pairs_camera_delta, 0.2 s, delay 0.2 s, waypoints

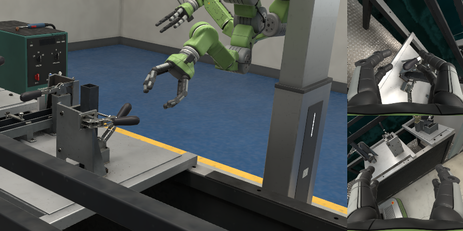R -31 -415 2366, -71 61 -34, -43 -1 90, 126, tips 18 -74 147, 18 74 147, -18 74 147, -18 -74 147. L -43 -59 1520, -55 75 -37, -77 -62 -12, 57, tips 18 37 147, 18 -37 147, -18 -37 147, -18 37 146. Camera 1442, 7 -95 -31

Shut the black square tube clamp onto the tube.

done
